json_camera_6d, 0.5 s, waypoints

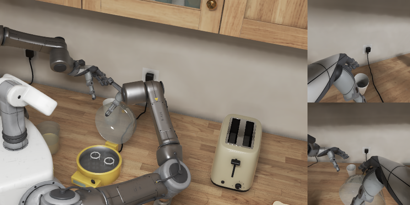R -151 7 1806, -58 50 64, 44 -47 76, 104, tips 9 -10 133, 25 112 135, 7 113 135, -11 113 131. L -224 -57 1979, 48 82 32, -33 51 -79, 104, tips 9 10 133, 25 -112 135, 7 -112 135, -11 -113 131. Camera 2172, 8 -83 -55
{"right": {"position": [-0.151, 0.007, 1.806], "rotation": [-0.686, -0.726, -0.050, 0.442, -0.470, 0.764], "gripper": 0.104, "thumb": [0.009, -0.010, 0.133], "index": [0.025, 0.112, 0.135], "middle": [0.007, 0.113, 0.135], "ring": [-0.011, 0.113, 0.131]}, "left": {"position": [-0.224, -0.057, 1.979], "rotation": [0.812, -0.272, -0.516, -0.334, 0.509, -0.794], "gripper": 0.104, "thumb": [0.009, 0.010, 0.133], "index": [0.025, -0.112, 0.135], "middle": [0.007, -0.112, 0.135], "ring": [-0.011, -0.113, 0.131]}}

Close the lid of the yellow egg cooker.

{"right": {"position": [-0.151, 0.007, 1.804], "rotation": [-0.686, -0.726, -0.050, 0.442, -0.470, 0.764], "gripper": 0.104, "thumb": [0.009, -0.010, 0.133], "index": [0.025, 0.112, 0.135], "middle": [0.007, 0.113, 0.135], "ring": [-0.011, 0.113, 0.131]}, "left": {"position": [-0.224, -0.057, 1.979], "rotation": [0.812, -0.273, -0.516, -0.333, 0.508, -0.794], "gripper": 0.104, "thumb": [0.009, 0.010, 0.133], "index": [0.025, -0.112, 0.135], "middle": [0.007, -0.112, 0.135], "ring": [-0.011, -0.114, 0.131]}}
